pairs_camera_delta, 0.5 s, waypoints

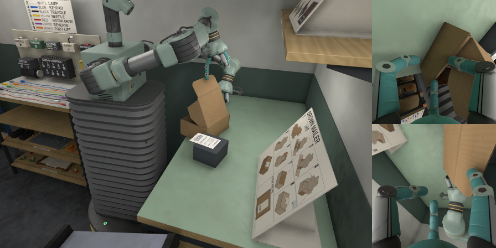R 171 -237 1101, 34 85 39, -26 -31 91, 66, tips 0 -22 133, 69 39 148, -19 11 133. L 171 -85 1296, -31 94 11, 39 23 -89, 65, tips 0 40 142, 35 -20 142, -36 -20 142. Base. Camera 645, 1 -87 -49

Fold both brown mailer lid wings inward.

R: position x=-6 y=+2 z=+8 rotation rx=+0.0 ry=-0.1 rz=+0.1 grip=+6 thumb thumb_x=+0 thumb_y=-1 thumb_z=+0 index index_x=+5 index_y=+5 index_z=-3 middle middle_x=+0 middle_y=+0 middle_z=+0 | L: position x=+0 y=+5 z=+3 rotation rx=+0.4 ry=-0.1 rz=-0.2 grip=-1 thumb thumb_x=+0 thumb_y=+0 thumb_z=+1 index index_x=+0 index_y=+0 index_z=+0 middle middle_x=+1 middle_y=-1 middle_z=+1 | base forward=+0 left=+0 turn_left=+0.0
